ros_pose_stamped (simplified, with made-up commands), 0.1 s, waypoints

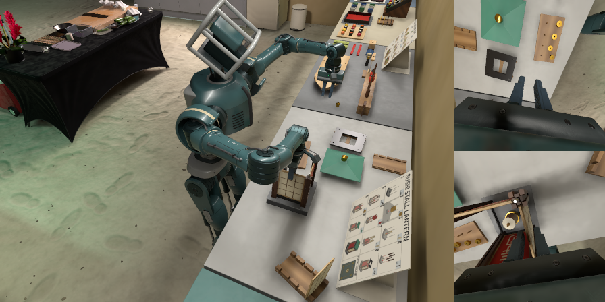R 364 -65 200, 0 1 -100, -2 -100 -1, 21. L 397 387 326, -1 0 -100, -100 1 1, 21. Base. Camera 502 -935 1086, -33 67 -66, 91 41 -4
right_pose: {position: {x: 0.3639, y: -0.0654, z: 0.2001}, orientation: {x: -1.000, y: 0.012, z: 0.001, w: 0.004}}
right_gripper: {position: 0.0207}
left_pose: {position: {x: 0.3972, y: 0.3873, z: 0.3263}, orientation: {x: 0.702, y: -0.712, z: 0.000, w: 0.004}}
left_gripper: {position: 0.0207}
base: {forward: 0.0000, left: 0.0000, turn_left: 0.000}

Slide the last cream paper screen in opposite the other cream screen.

right_pose: {position: {x: 0.3721, y: -0.0836, z: 0.2401}, orientation: {x: -0.998, y: 0.065, z: 0.001, w: 0.002}}
right_gripper: {position: 0.0245}
left_pose: {position: {x: 0.3970, y: 0.3872, z: 0.3267}, orientation: {x: 0.702, y: -0.712, z: 0.001, w: 0.002}}
base: {forward: -0.0003, left: -0.0001, turn_left: 0.001}
